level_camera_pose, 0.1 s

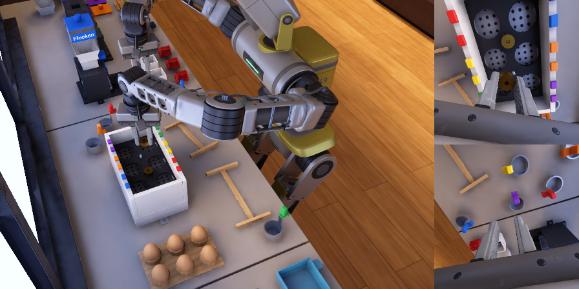R -243 848 1164, -2 100 6, -94 0 -33, 26. L -209 886 888, 1 100 0, -100 1 0, 25. Base. Camera 1070, 0 71 70, 100 0 0
R439712541498600506406500467026 L448721472501600500400501500025 B500500500

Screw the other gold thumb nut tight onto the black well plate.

L443723476500600500401500487000
